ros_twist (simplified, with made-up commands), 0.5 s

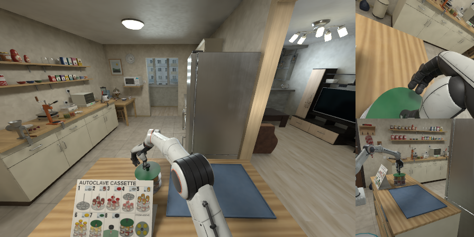R 700 423 200, 0 -1 -100, 51 86 0, 48, tips 24 29 177, 33 99 178, 9 99 178, -14 57 94, -30 55 85. Base. Camera 34 158 819, 93 0 -37, 0 -100 0

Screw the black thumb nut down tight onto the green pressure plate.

twist: {linear: {x: 0.052, y: -0.071, z: -0.001}, angular: {x: 0.01, y: 0.00, z: 0.09}}
gripper: {position: 0.042}
thumb: {thumb_x: -0.006, thumb_y: 0.003, thumb_z: -0.002}
index: {index_x: 0.000, index_y: 0.000, index_z: 0.000}
middle: {middle_x: 0.000, middle_y: 0.000, middle_z: 0.000}
ring: {ring_x: 0.000, ring_y: 0.000, ring_z: 0.000}
little: {little_x: 0.000, little_y: 0.000, little_z: 0.000}
cmd_vel: {linear: {x: 0.000, y: 0.000}, angular: {z: 0.000}}
